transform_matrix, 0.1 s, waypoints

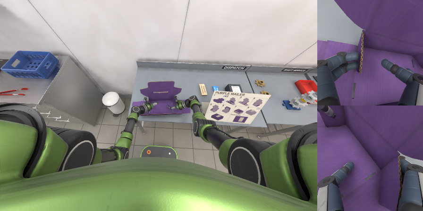R 595 -80 32, 53 67 -51, 85 -43 32, 76, tips 0 -47 146, 12 46 146, -12 46 146. L 560 105 49, 70 -13 -71, 8 -96 26, 46, tips 0 32 130, 12 -30 130, -12 -31 131. Base. Camera 94 4 944, 44 3 -90, 7 -100 0
right matrix: 0.002 0.846 0.534 0.595 0.602 -0.427 0.675 -0.080 0.798 0.320 -0.510 0.032; gripper: 0.076; thumb: 0.000 -0.047 0.146; index: 0.012 0.046 0.146; middle: -0.012 0.046 0.146
left matrix: 0.714 0.081 0.695 0.560 0.241 -0.961 -0.135 0.105 0.657 0.264 -0.706 0.049; gripper: 0.046; thumb: 0.000 0.032 0.130; index: 0.012 -0.030 0.130; middle: -0.012 -0.031 0.131
base: 0.000 0.000 0.000

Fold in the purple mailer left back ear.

right matrix: 0.004 0.839 0.544 0.593 0.611 -0.432 0.663 -0.080 0.792 0.330 -0.514 0.024; gripper: 0.072; thumb: 0.000 -0.049 0.146; index: 0.012 0.037 0.146; middle: -0.012 0.044 0.147
left matrix: 0.713 0.029 0.701 0.565 0.173 -0.976 -0.135 0.083 0.680 0.218 -0.700 0.050; gripper: 0.043; middle: -0.012 -0.026 0.129
